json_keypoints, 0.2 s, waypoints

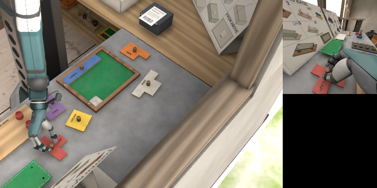R 577 -376 31, 60 14 -79, 19 -98 -3, 21, tips 16 29 124, 24 65 126, 7 65 126. Base. Camera 1254 -688 1311, -39 45 -80, 69 72 7
{"arm": {"points": [505.1, -391.9, 126.2, 572.7, -355.5, 31.7, 580.5, -395.8, 30.7], "thumb": [15.6, 28.5, 124.5], "index": [23.8, 64.6, 125.8], "middle": [6.7, 64.7, 125.5]}, "base": [0.0, 0.0, 0.000]}

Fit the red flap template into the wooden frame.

{"arm": {"points": [505.8, -392.1, 125.2, 574.9, -365.9, 30.1, 578.8, -385.5, 29.7], "thumb": [15.2, 35.8, 124.5], "index": [23.8, 55.1, 125.8], "middle": [6.7, 56.3, 125.5]}, "base": [0.2, 0.0, 0.000]}
